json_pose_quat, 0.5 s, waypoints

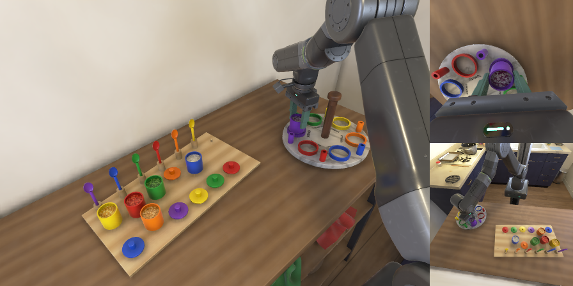R 627 -299 70, 0 0 -100, 99 -17 0, 52. Base. Camera 99 313 631, 68 -36 -64, -52 -85 -7
{"arm": {"position": [0.627, -0.299, 0.070], "rotation": [0.002, -0.766, -0.643, -0.001], "gripper": 0.052}, "base": [0.000, 0.000, 0.000]}

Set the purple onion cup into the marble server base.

{"arm": {"position": [0.628, -0.299, 0.060], "gripper": 0.049}}
